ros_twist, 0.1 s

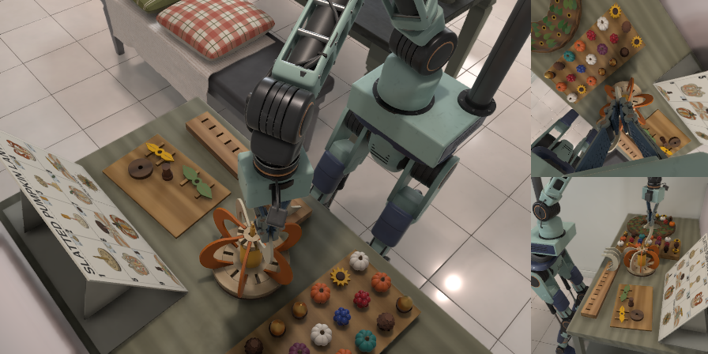R 573 95 260, -1 0 -100, 89 -45 -1, 4. Base. Camera 888 368 939, -45 -42 -79, -73 68 6

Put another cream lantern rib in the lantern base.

twist: {linear: {x: 0.008, y: 0.010, z: -0.190}, angular: {x: 0.00, y: 0.00, z: 0.00}}
gripper: {position: 0.000}
cmd_vel: {linear: {x: 0.000, y: 0.000}, angular: {z: 0.00}}
